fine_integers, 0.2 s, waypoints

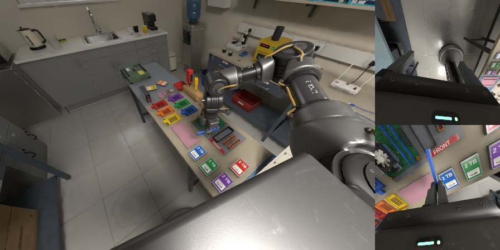R 467 -292 156, 0 0 -100, -100 8 0, 5. L 478 415 438, 0 0 -100, 0 -100 0, 110. Base. Camera 121 -30 702, 59 -25 -77, -39 -92 0
46669,-29196,15601,-21249,23125,24,465,47793,41546,43827,31410,0,-8,11000,0,0,0

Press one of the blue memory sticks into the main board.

46704,-29120,15485,-21218,23177,-68,18,47895,41562,43712,31409,0,-8,11000,-23,0,-19
